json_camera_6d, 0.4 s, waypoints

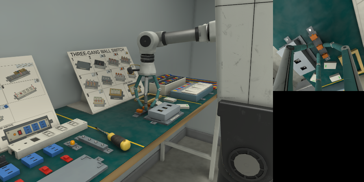R 45 69 981, -1 96 27, 11 -27 96, 39, tips 0 -25 199, 22 13 199, -22 13 199. Base. Camera 359, 1 -96 -27
{"arm": {"position": [0.045, 0.069, 0.981], "rotation": [-0.994, -0.037, 0.102, 0.108, -0.266, 0.958], "gripper": 0.039, "thumb": [0.000, -0.025, 0.199], "index": [0.022, 0.013, 0.199], "middle": [-0.022, 0.013, 0.199]}, "base": [0.000, 0.000, 0.000]}

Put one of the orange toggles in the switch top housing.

{"arm": {"position": [0.045, 0.073, 0.982], "rotation": [-0.995, -0.029, 0.095, 0.100, -0.270, 0.958], "gripper": 0.034, "thumb": [0.000, -0.022, 0.199], "index": [0.019, 0.011, 0.199], "middle": [-0.019, 0.011, 0.199]}, "base": [0.000, 0.000, 0.000]}
